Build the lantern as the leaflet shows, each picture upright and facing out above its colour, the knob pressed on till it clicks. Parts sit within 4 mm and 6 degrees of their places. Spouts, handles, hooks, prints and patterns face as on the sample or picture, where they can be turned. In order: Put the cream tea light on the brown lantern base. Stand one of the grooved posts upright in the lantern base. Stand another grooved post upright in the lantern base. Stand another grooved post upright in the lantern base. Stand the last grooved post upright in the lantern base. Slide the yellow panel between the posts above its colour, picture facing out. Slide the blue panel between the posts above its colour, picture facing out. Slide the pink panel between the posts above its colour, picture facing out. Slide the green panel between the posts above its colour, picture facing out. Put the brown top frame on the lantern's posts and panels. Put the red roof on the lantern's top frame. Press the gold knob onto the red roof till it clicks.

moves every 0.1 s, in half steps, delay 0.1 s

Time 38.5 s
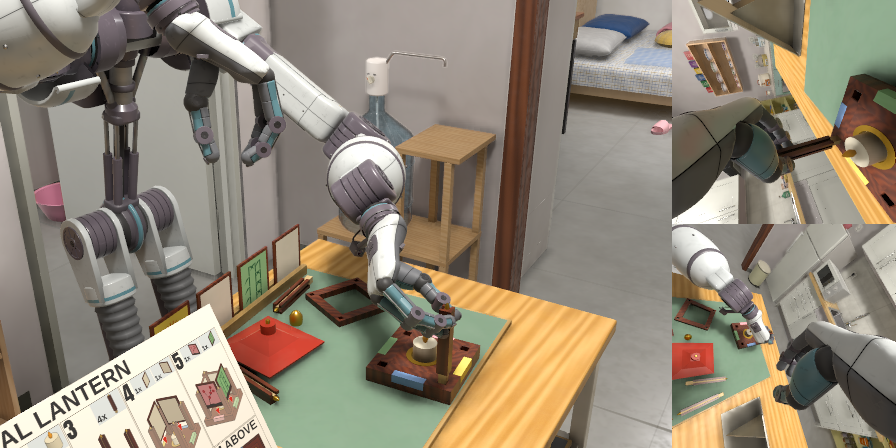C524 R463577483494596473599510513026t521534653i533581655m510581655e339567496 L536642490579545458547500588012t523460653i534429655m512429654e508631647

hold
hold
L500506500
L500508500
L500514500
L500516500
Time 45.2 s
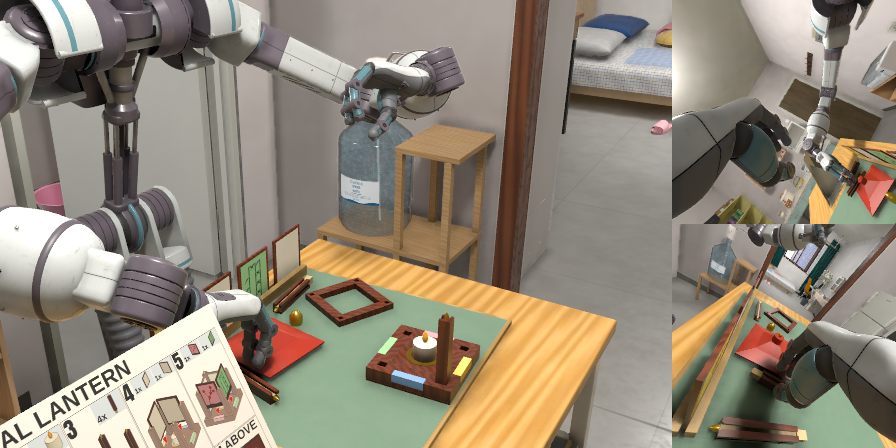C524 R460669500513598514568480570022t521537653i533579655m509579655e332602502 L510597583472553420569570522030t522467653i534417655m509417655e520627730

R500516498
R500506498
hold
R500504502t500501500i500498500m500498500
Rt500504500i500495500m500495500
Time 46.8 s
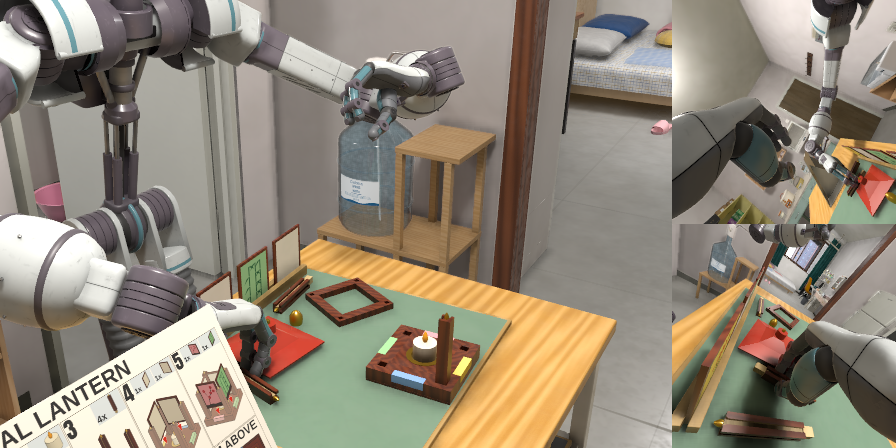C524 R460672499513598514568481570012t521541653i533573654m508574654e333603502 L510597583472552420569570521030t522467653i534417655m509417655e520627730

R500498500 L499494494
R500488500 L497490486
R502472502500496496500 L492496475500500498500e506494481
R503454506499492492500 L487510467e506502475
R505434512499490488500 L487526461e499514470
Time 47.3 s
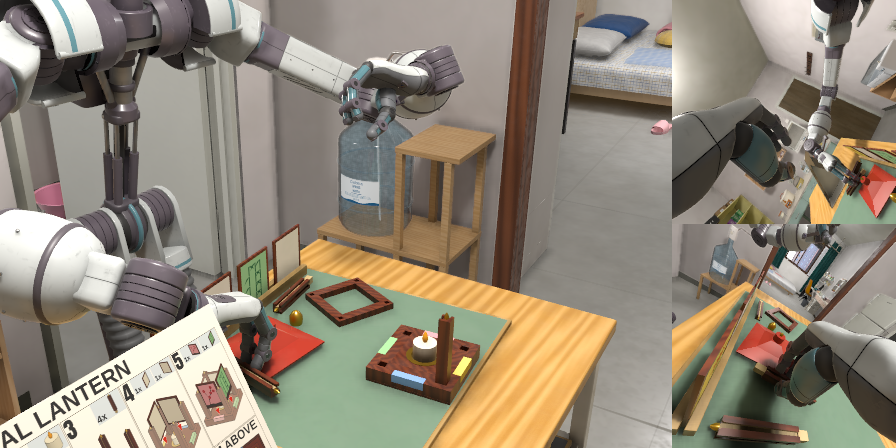C524 R460668500515598514567479572012t521541653i533573654m508573654e332602502 L509596579472553420569569521030t522467653i534417655m509417655e521626727

R506424524500486482500 L485544461
R515412533500480476500e490482497 L489532469
R518418547500478474500e498488498 L492526481
R525422556500478474500e502496498 L497514490
R527424562500478474500e508500499
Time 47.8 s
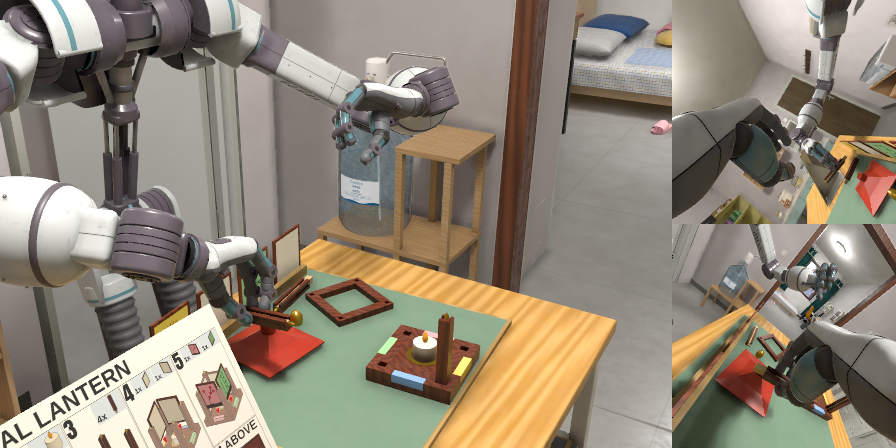C524 R464646509532593517549469581012t521541653i533573654m508573654e330598501 L506604571472553420569569521030t522467653i534417655m509417655e520631720

R530438570500476474500e516508499
R534438571500476472500e520510498
R537448575500478474500e526516498
R539452577500478474500e532520499
R539452581500478472500e536522501
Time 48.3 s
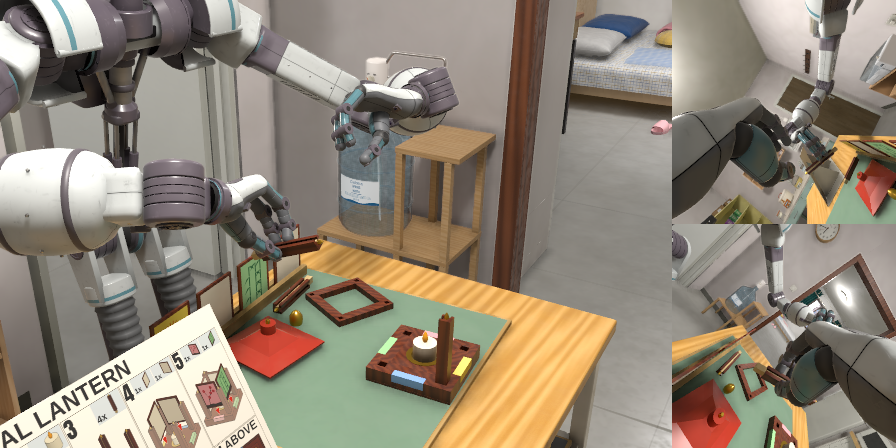C524 R474629529549584524522461590012t521541653i533573654m508573654e334600501 L506605571472553420569569521030t522467653i534417655m509417655e520631720

R540460585500478472500e542526502
R540472585500478472500e549532504
R539478583500478474500e553534505
R537488573500480476500e549534506
R531496559498482480500e543532508
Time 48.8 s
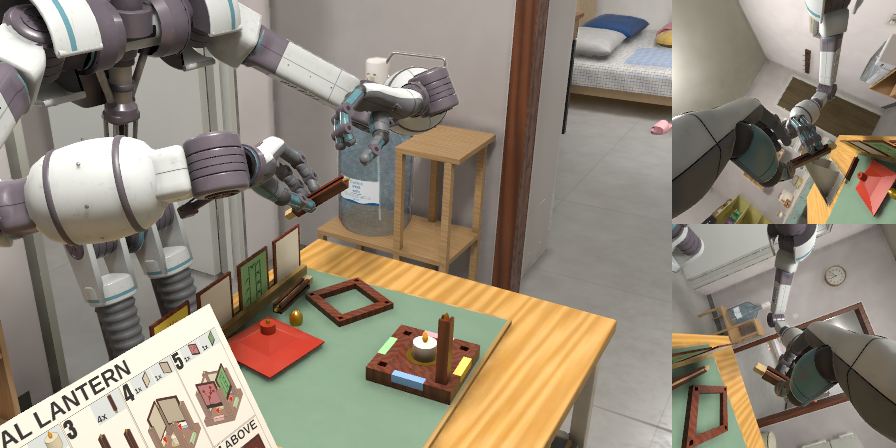C524 R485619552563570535492460592012t521541653i533573654m508573654e346607502 L506605571472553420569569521030t522467653i534417655m509417655e520631720

R522504542499488486500e531526507
R512502525501494490500e517514507
R503506512502496496500
hold
R500500500500500500500
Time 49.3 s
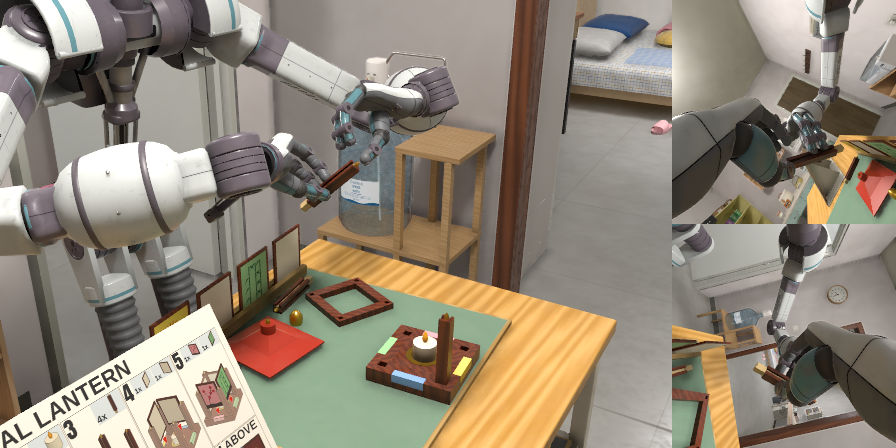C524 R489619560566563540481462591012t521541653i533573654m508573654e353612503 L506604571472553420569569521030t522467653i534417655m509417655e520631720

hold
hold
L497500494502500500500
L493504485506498499500
L488510475508496497500
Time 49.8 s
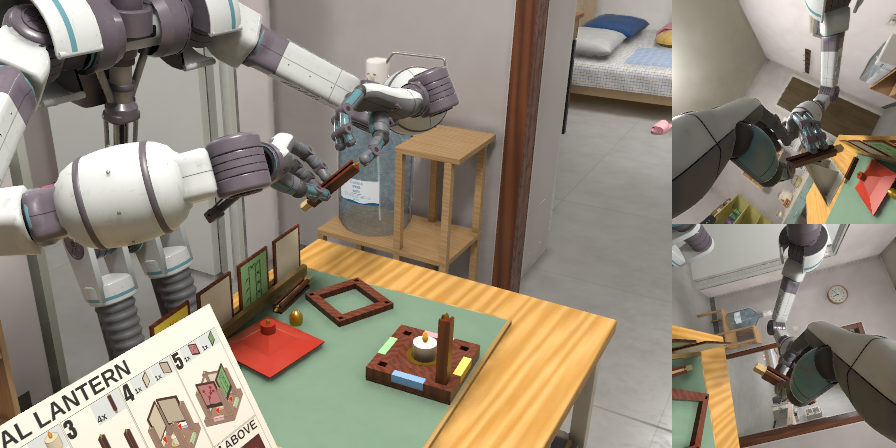C524 R489620560566563540481462591012t521541653i533573654m508573654e353612503 L506605570473554420569569522030t522467653i534417655m509417655e520630719

L485516467510496497500
L487518465
L489522469e504502476
L492518479e503504484
L497510486e499504490
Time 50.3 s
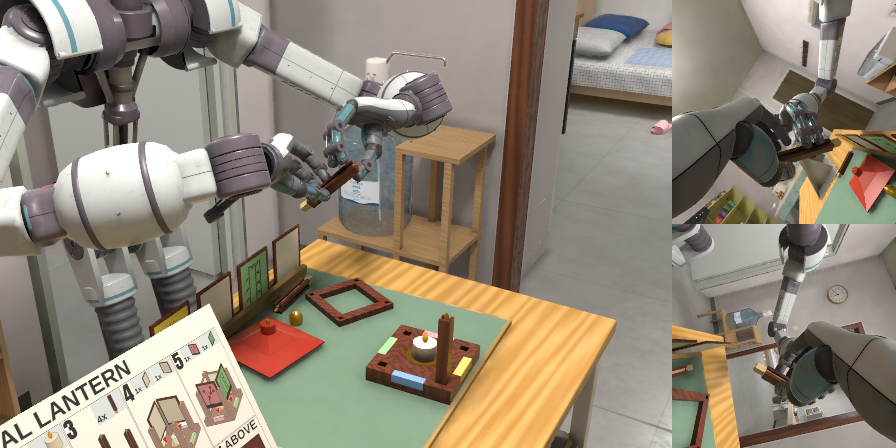C524 R489620560566563540481462591012t521541653i533573654m508573654e353612503 L502610562475558423569567527030t522467653i534417655m509417655e522629713

L499504494500500500500e497502494
R500500500t504535485m500484493 Le500500498
hold
L500500500t500499500i500502500m500502500
Lt500495500i500505500m500505500
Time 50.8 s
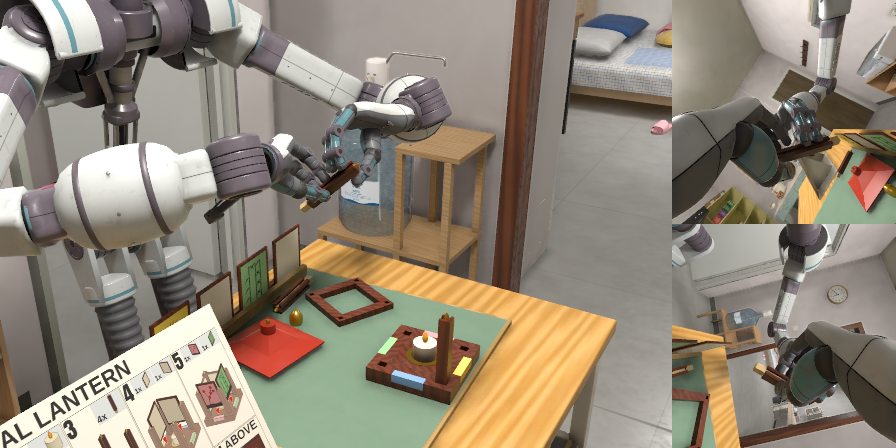C524 R489620560566563540481462591012t521541653i533573654m510574654e353613503 L502611560475558423569567527030t522467653i534417655m509417655e522630712

Lm500505500
Li500505500m500505500
Lt500496500i500505500m500506500
Li500505500m500505500
Lt500499500i500505500m500506500
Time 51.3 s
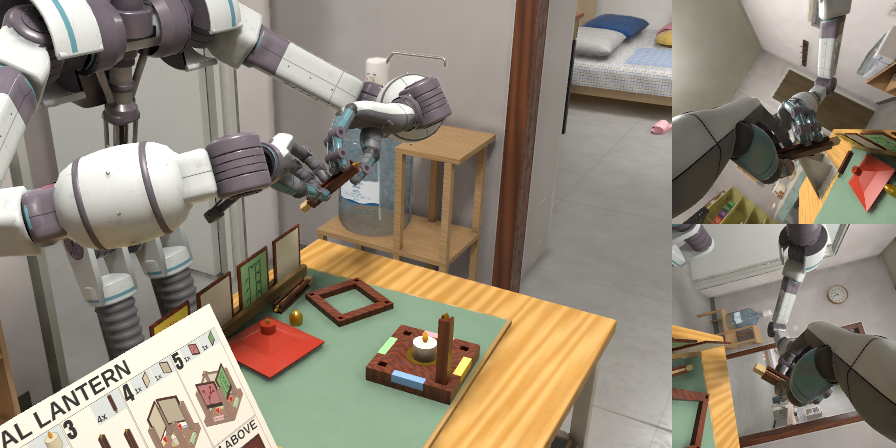C524 R489620560566563540481462591012t521541653i533573654m510574654e353613503 L502611560475558423569567527017t522462653i534425655m509425655e522630712

Li500501500m500501500
Lt501486496i499506498m500506497
Lt503471490i498512495m499511494
Lt504463485i497517493m499516491
hold
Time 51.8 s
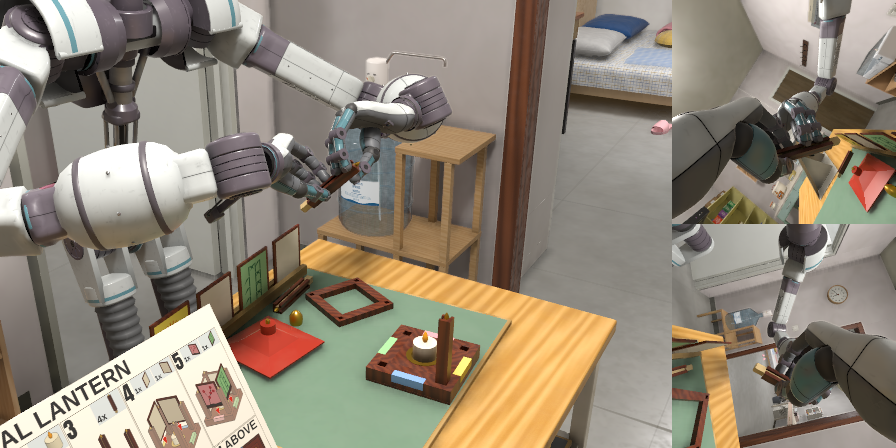C524 R489620560566563540481462591012t521541653i533573654m510574654e353613503 L502611560475558423569567527012t522460653i534427654m509427654e522630712

Li497517493m499517491
Lt504465485m498517492
hold
Rt503527490i498487496m498487495
Rt501510497i499495498m499496498
Rt500499500i500501500m501500500
Rm501501500
Ri500501500
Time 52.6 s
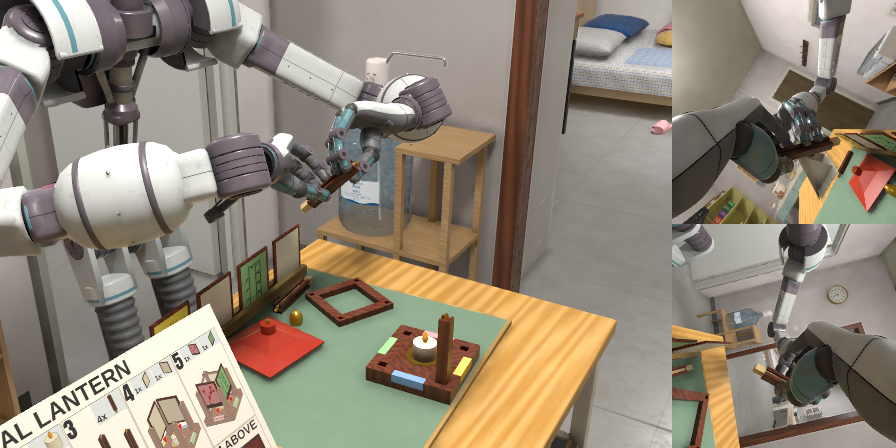C524 R489620560566563540481462591014t521540653i533574654m509574654e353613503 L502611560475558422569567527012t522459653i534427654m509427654e522630712

Rt500500499i500501500m500501500
Rt500498500i500503500m500503500
Rt500494500i500507500m499507500
hold
Rt500497500i500504500m499504500
hold
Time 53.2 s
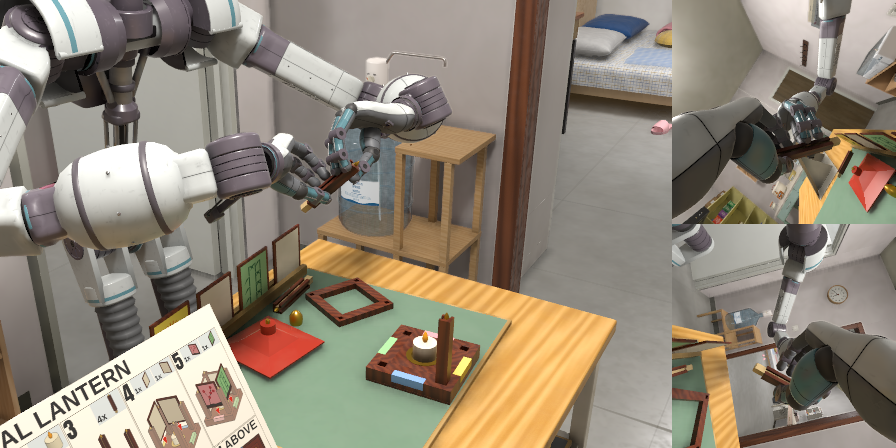C524 R489620560566563540481462591028t521533653i533582654m509582655e353613503 L502611560475558423569567527012t522459653i534427654m509427654e522630712

R496496498
R489488493m500499500
R481476488500502502500
R475462484498504504500t501501500i500499500
R474442478499510510500 L503496494502496498500
R477428472499516514500e475442484 L511492487501492494500
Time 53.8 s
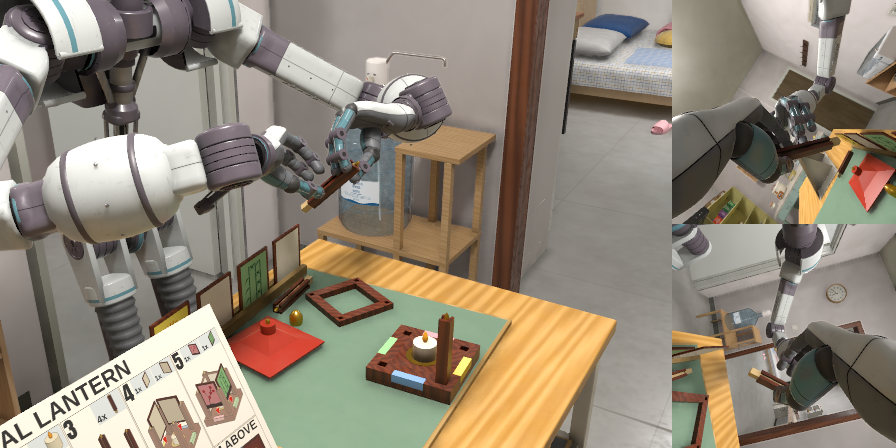C524 R485615558566564539483462591027t521534653i533582654m509582655e350610502 L502611560475558423569567527012t522459653i534427654m509427654e522630712

R483420461498520520500 L522490476503488488500
R484418453496524524500 L533494463504484482500
R485424441498526526500 L546498448506478477500
R484432431498528526500 L551506439508474473500
R481438423498526528500e485438491 L553514437508472471500e527444469
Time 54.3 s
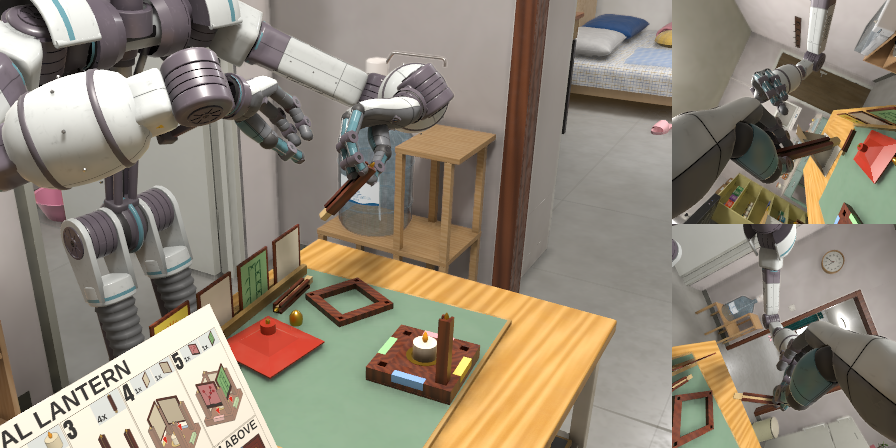C524 R480594546558577525509464593026t522535653i533581654m509581655e344593498 L510609552493563422573556539012t522459653i534427654m509427654e526622708

R479444418496526526500 L553520437506472471500e525446468
R477452416496528526500 L553524439506472471500e519454462
R476460414496528526500 L551530439508472471500
R478460410496528526500 L551532437508472471500
R478470410496526528500 L549540438506474471500
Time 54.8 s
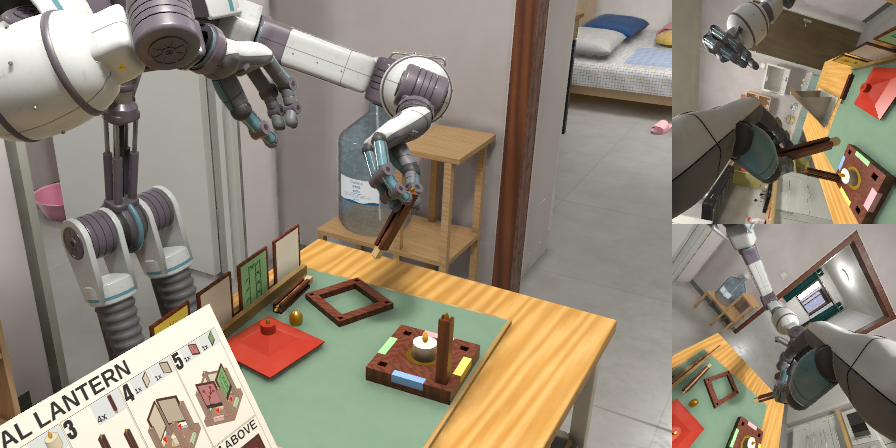C524 R473581523541591510541472587026t522535653i533581654m509581655e341579496 L527615535528565429572534560012t522459653i534427654m509427654e532610698

R480476407496526528500 L549546440506474471500
R480478407496528526500e512464497 L547548442508472471500
R478488408494528527500e510466497 L541554446508472471500
R478498412494528527500e514472499 L534560451506472473500
R484506427496530524500 L527560460504474476500
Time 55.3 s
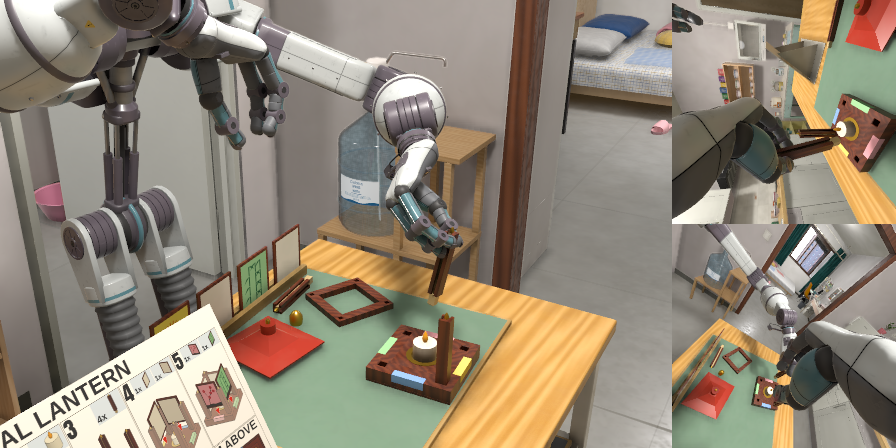C524 R467574497518598500567488573026t522535653i533581654m509581655e344570495 L541627520560558444561512578012t522459653i534427654m509427654e529614681

R489508445496530520500 L521554470504478478500
R493512466497532514500 L513546483505484484500
R499508486497536510500 L505530492503490490500
R500502498497536508500 L500512498501496494500
R502500502497536506500
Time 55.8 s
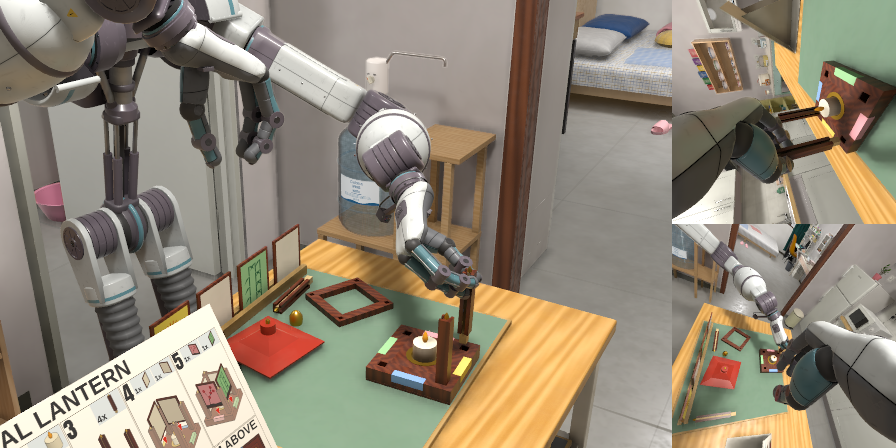C524 R463576483500600496587502550026t522535653i533581654m509581655e344566496 L548639513577548458548500588012t522459653i534427654m509427654e521625670

R502500502497538506500
R502502500499538506500e484486501
R502502500498532504500
R502500500498526502500
R500498500498520500500
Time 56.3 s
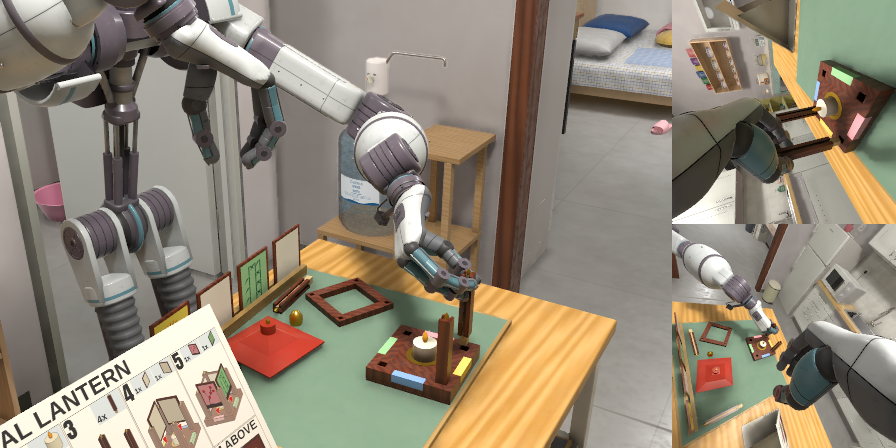C524 R463577483492600496598509518026t522535653i533581654m509581655e341564496 L547640513578548459547499588012t522459653i534427654m509427654e521626670

R500500500500512500500 L500500500
R500500500500506500500 L500502500
hold
hold
hold
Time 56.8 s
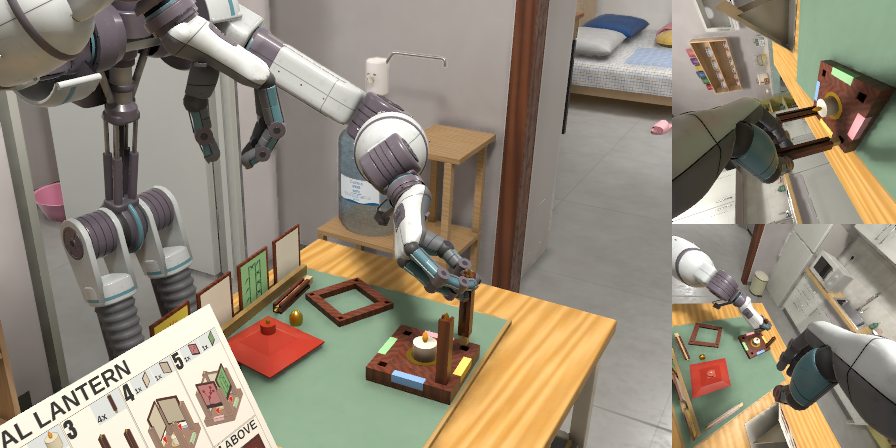C524 R463576483491599496599509507026t522535653i533581654m509581655e340563496 L547640513578548459547499588012t522459653i534427654m509427654e521626670

L500502500498500500500
hold
L502504500
L504506500498500500500
L502510500
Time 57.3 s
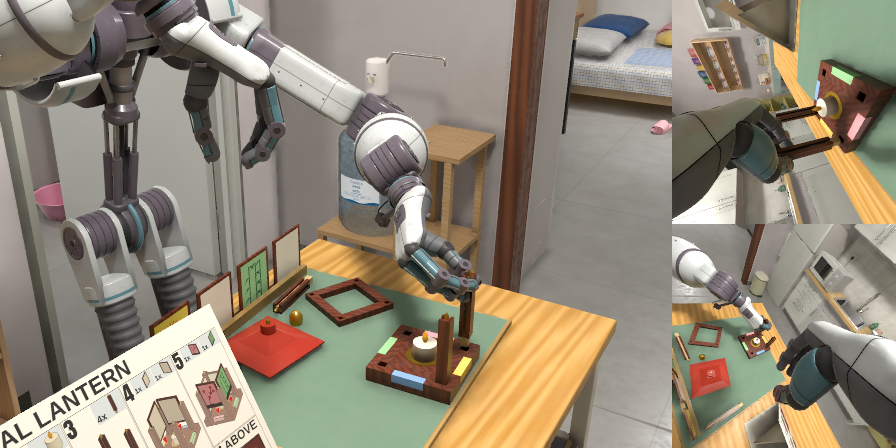C524 R463576483491599496599509507026t522535653i533581654m509581655e340563496 L548640513578547458547500588012t522459653i534427654m509427654e521626670

L500510502
L500504500
L500504500
hold
hold
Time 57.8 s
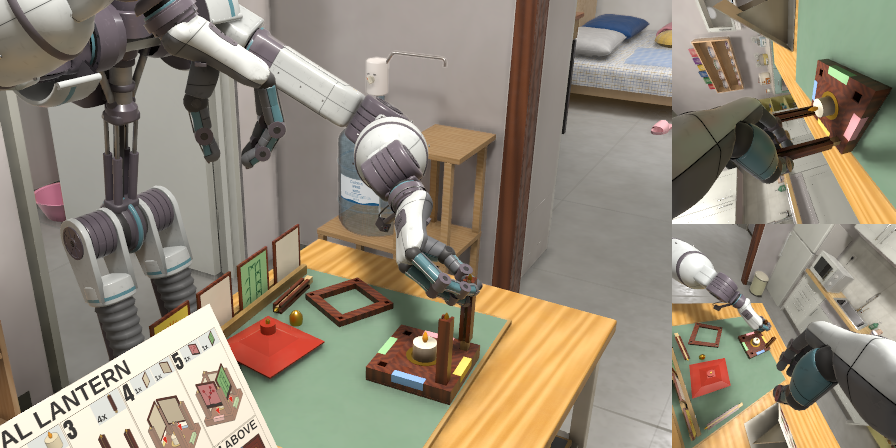C524 R463576483491599496599509507026t522535653i533581654m509581655e340563496 L548642513577547458547501588012t522459653i534427654m509427654e520628670

hold
L500504500
L500506500
L500512500
L500516500
L500518500t505466486i496518493m498518491
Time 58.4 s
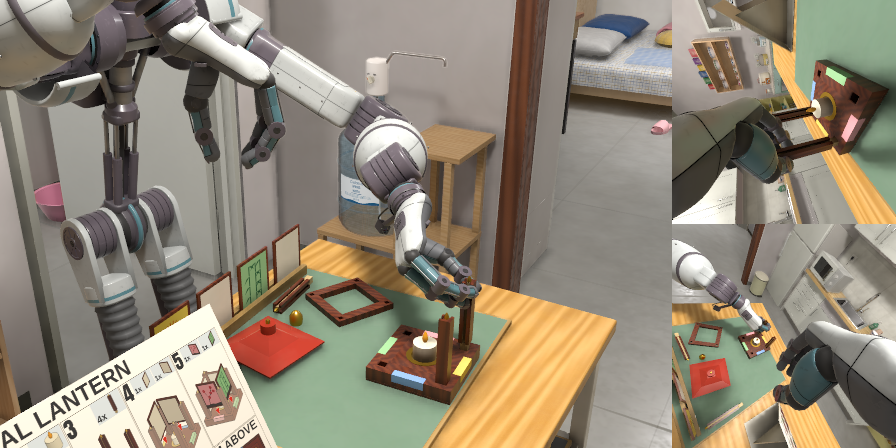C524 R463576483491599496599509507026t522535653i533581654m509581655e340563496 L548644513578547458547501588012t521459653i534427654m509427654e520628671

L502518500
L502516500
L502514500
hold
hold
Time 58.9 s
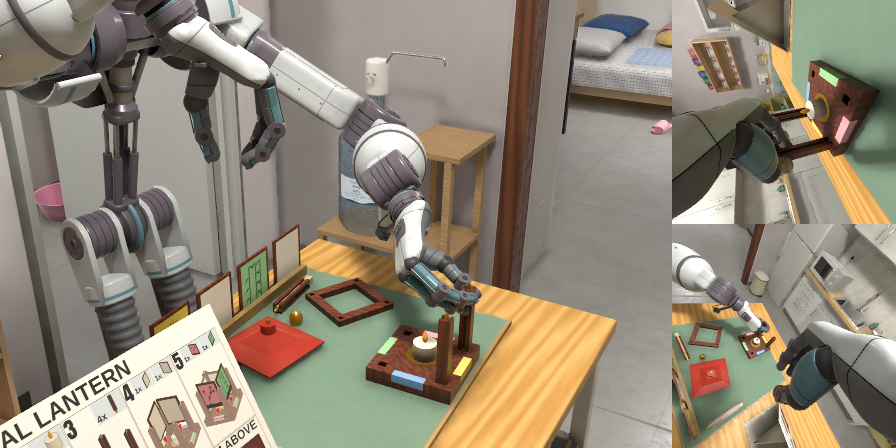C524 R463577483491599496599509507026t522535653i533581654m509581655e340563496 L548647513577547458547501588012t521459652i532427654m508427654e519630671

hold
Lt503482495i499510497m500509496
Lt500501500i500501500m500501500
Li500499500m500499500
hold
Lt500499500i500499500m500499500
Lt501500500i500499500m500499500
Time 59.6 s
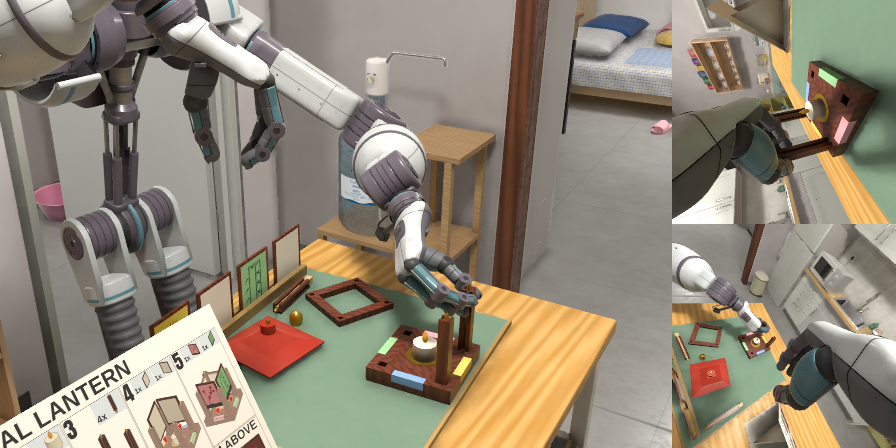C524 R463577483491599496599509507026t522535653i533581654m509581655e340563496 L548647513577547458547501588016t520461653i532425655m508425655e519630671

Lt501504500i500495500m500495500
Lt501506499i500492499m500492499
Lt501505500i501494500
Lt500502500i501497500m500497500
hold
Lm501501500
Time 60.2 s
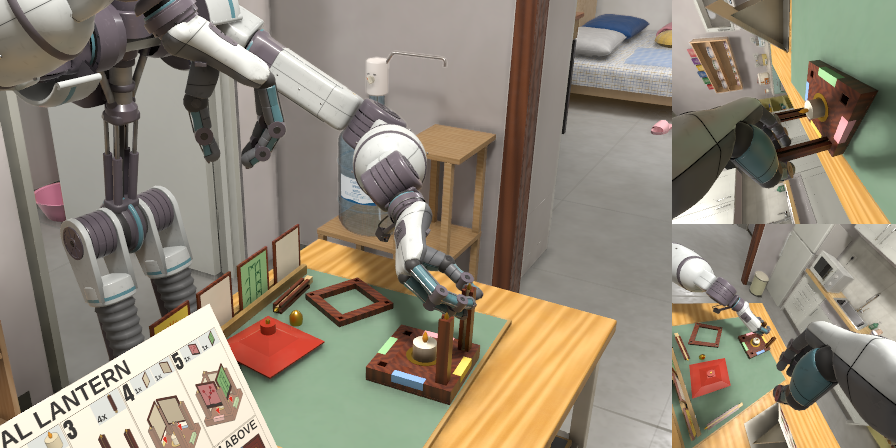C524 R463576483491599496599509507026t522535653i533581654m509581655e340563496 L548647513577547458547501588029t521467653i533418655m508418654e519630671

Lt500499500
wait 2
R498504500500504500500 L496494500
R496508500500510500500 L492486503
R492514499498518500500 L487474507
R488522499498524498500 L483464512500500502500
R486532499498530498500 L483456514499496506500
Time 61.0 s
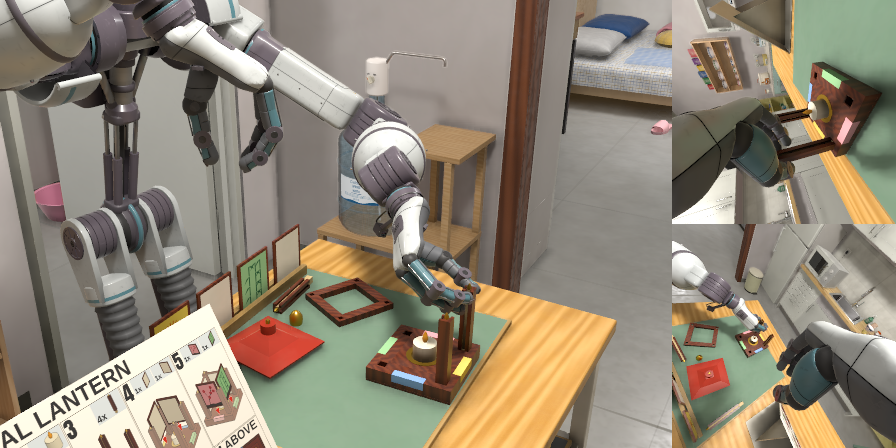C524 R462578483490599496600510499026t522535653i533581654m509581655e338564496 L546644514577547458547501588028t521466653i533418655m509418654e520629671

R486542499498536498500 L483450512497490510500i500501500
R490550499496538496500 L487452513497482514500t500499500
R490552497496538496500 L495454514498478518500t500494499i500503499m499503499
R490554497498538496500 L502458518496476522500t500501500i501500500m499500500
R492556501498538498500e480506506 L504460524496474524500t500497500i500502500m500502500
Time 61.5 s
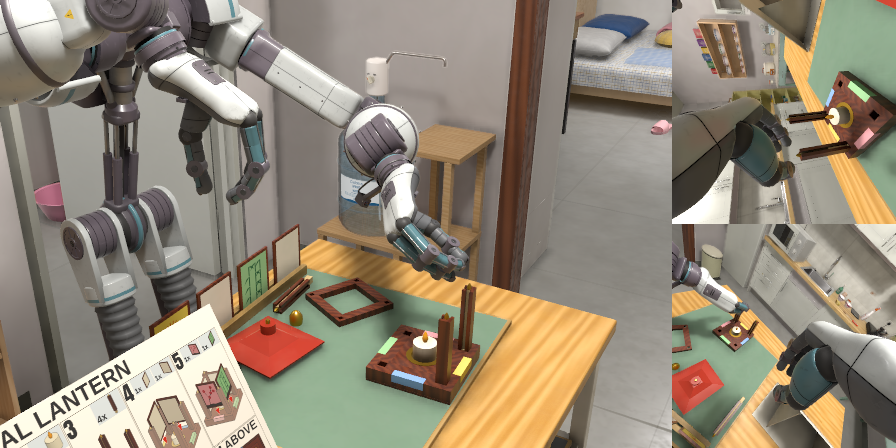C524 R459590483492600496594507467026t522535653i533581654m509581655e330567498 L543632518576555465537508593026t522465653i533419654m509419654e520629670

R492556501496536498500 L505466530496472524500t500502501i500499501m500499501
R494556501496536498500 L507468534496472522500
R494562501498538498500 L507480538496472524500i500499500
R496556498498538496500 L507474536496472524500t500501500
R496552498496538496500 L509476537496472524500
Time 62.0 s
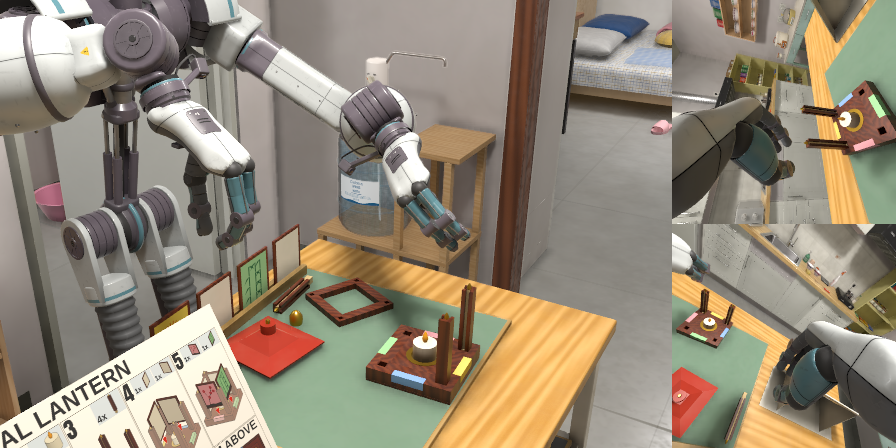C524 R457605483493600497576504436026t522535653i533581654m509581655e327570499 L544624527568570480509518598025t521465653i534419655m509419655e518630668

R494556501496538498500 L507480539496472522500
R494558503498536498500 L508484541496472522500
R496558500498536498500e520512494 L510484543496472524500
R496556500496538498500 L508486543496472524500
R496558500496538498500 L510488543498472524500
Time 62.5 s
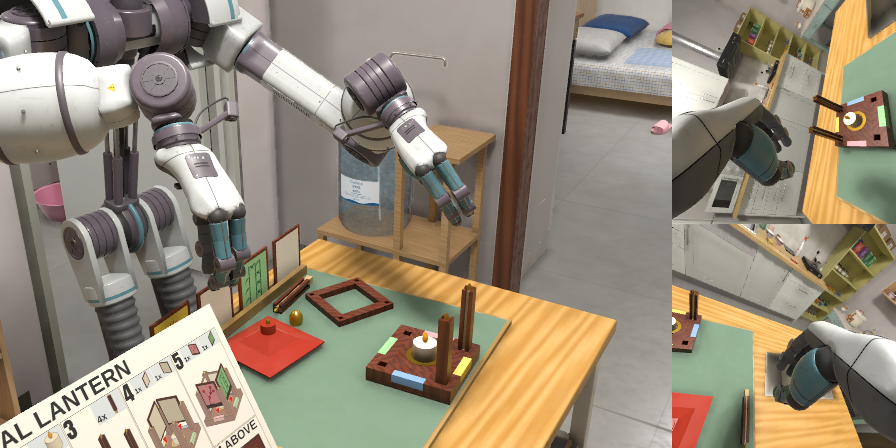C524 R455620482495600497549500413026t522535653i533581654m509581655e330574498 L545619539554584492480522595026t521465653i534419655m509419655e517632668

R498554500498538498500 L512484543498472522500
R498556500498538500500 L510490543496472524500e498498504
R498558500496538500500 L508498545496472524500
R498556500496536498500 L510496547496472524500
R498560502498536498500 L510502545498472524500
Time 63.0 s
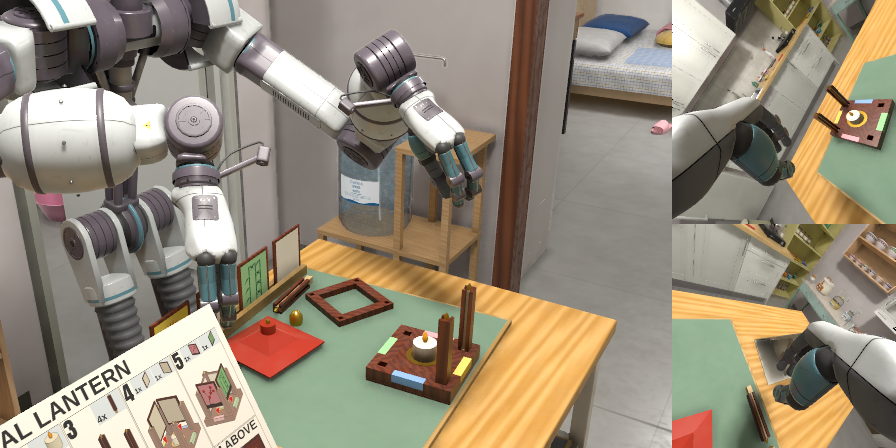C524 R454635482495600496515497401026t522535653i533581654m509581655e338580497 L547616552534594500451518585026t521465653i534419655m509419655e516634669

R498558500498538498500 L510502543498472522500
R500556500496538498500e542524498 L510506541496474522500
R498558500496538498500 L510514541496474524500
R498556502498538498500 L509516535498476522500
R498556502498536500500 L506512528497480516500
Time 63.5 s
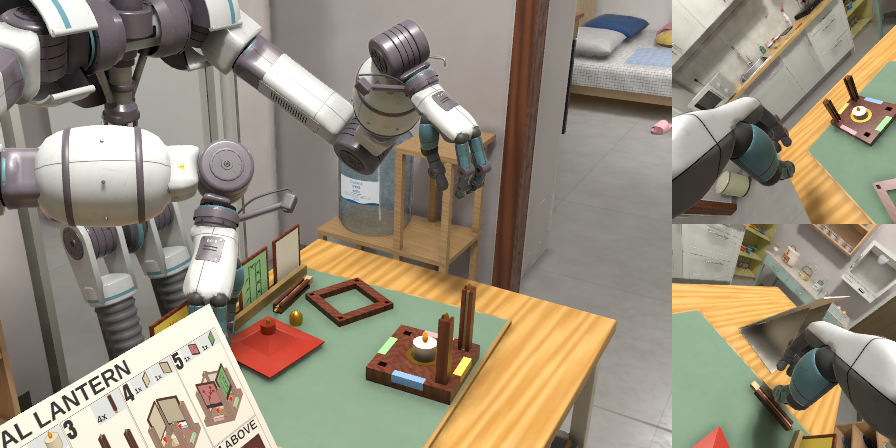C524 R454651482496600495479494402026t522535653i533581654m509581655e348588497 L548619564511599501428507569026t521465653i534419655m509419655e514638671

R500550500498532500500 L504512518499486512500
R500544500498528500500 L503512510501492508500
R500530500498520498500 L502504504500496504500
R500518500498512500500
R500508500498506500500
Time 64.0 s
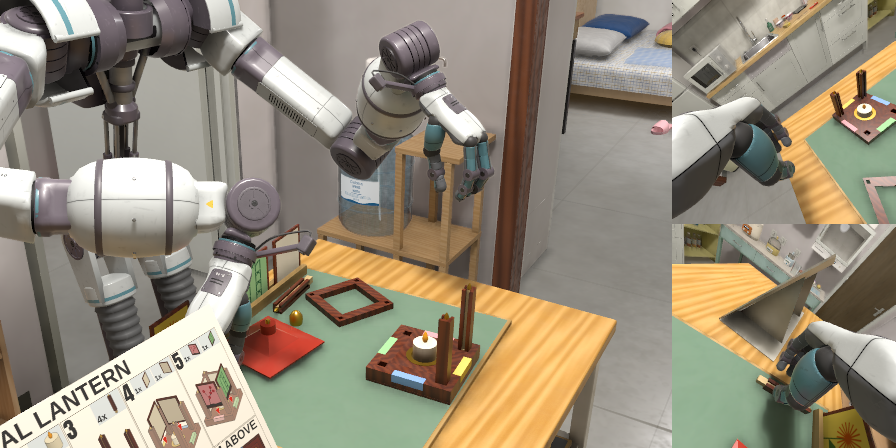C524 R454664482496600494453493412026t522535653i533581654m509581655e356596498 L549622568500600500420500560026t521465653i534419655m509419655e512640671

R500504500500502500500
hold
R500500500
hold
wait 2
R500510500e502496500
